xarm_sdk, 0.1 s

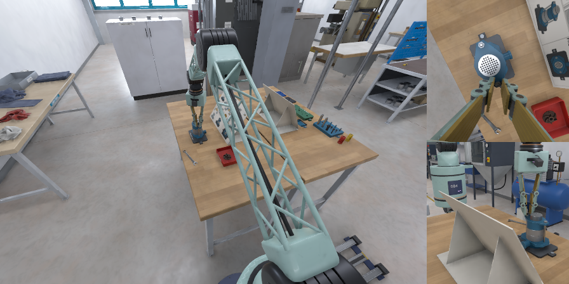R 1030 -48 159, -1 0 -100, -50 -87 0, 18. Camera 59 182 858, 70 -25 -66, -34 -94 0
arm.set_servo_cartesian([1030.4, -47.8, 158.9, 179.8, 0.3, -30.0])
arm.set_gripper_position(85)

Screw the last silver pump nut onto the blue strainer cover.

arm.set_servo_cartesian([1030.5, -47.9, 153.8, 179.8, 0.3, -30.0])
arm.set_gripper_position(41)
